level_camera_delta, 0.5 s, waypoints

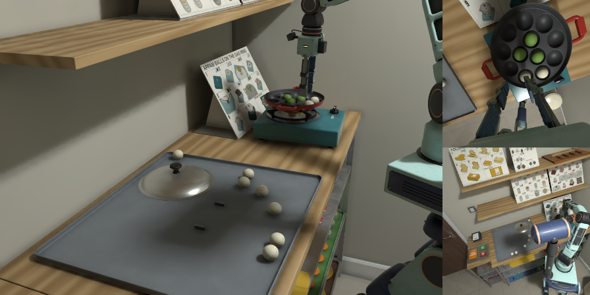R 286 399 1449, -3 100 2, 51 0 86, 42. Base. Camera 595, -1 39 92, 100 2 0

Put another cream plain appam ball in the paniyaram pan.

R395526334504446517500
